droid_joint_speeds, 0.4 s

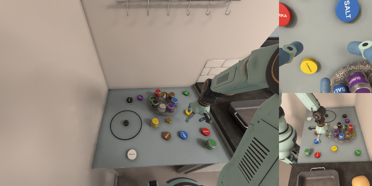R joints 19 16 123 4 35 -84, 370 -128 113, 1 0 -100, 47 88 1, 74, tips 0 -45 146, 39 22 146, -39 22 147. Torso joints 300. Base. Camera 50 207 692, 68 -2 -74, -3 -100 0

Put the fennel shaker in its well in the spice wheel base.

[0.55, -0.15, 0.41, 0.14, -0.22, -0.63, 0.47, 0.000, 0.000, 0.000, 0.000, 0.000, 0.000, 0.000, 0.000, 0.000, 0.000, 0.000, 0.000, 0.000]
